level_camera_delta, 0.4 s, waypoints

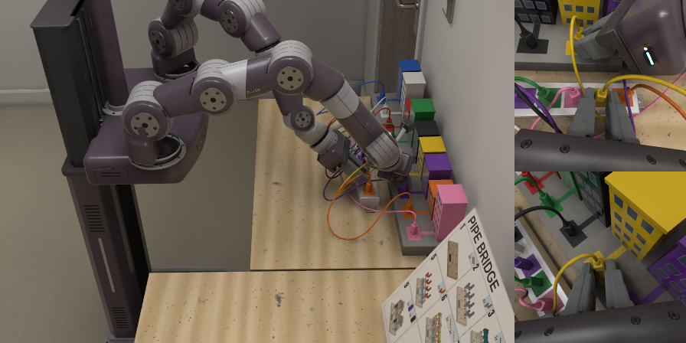R 303 998 1287, 34 75 56, 85 1 -52, 18. L 212 997 1275, 69 71 -14, -20 1 -98, 18. Base. Camera 1049, -3 61 79, 100 5 0

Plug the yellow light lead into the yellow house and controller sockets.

R498493496500500501501 L495494501500500501499 B500500500
